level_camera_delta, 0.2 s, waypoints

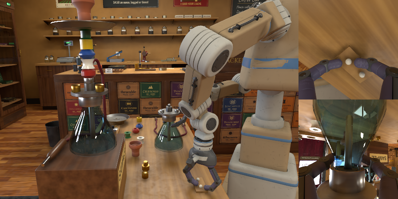R 92 342 989, -76 46 -45, 50 0 -86, 48, tips 0 -33 146, 0 32 146. L 168 457 655, 0 100 0, -78 0 63, 20, tips 0 19 130, 0 -18 130. Base. Camera 462, 0 22 97, 100 1 0

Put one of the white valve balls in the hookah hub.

R500501499500500500485t500529490i500460483 L500501500500500500489t500494500i500505500 B500500500
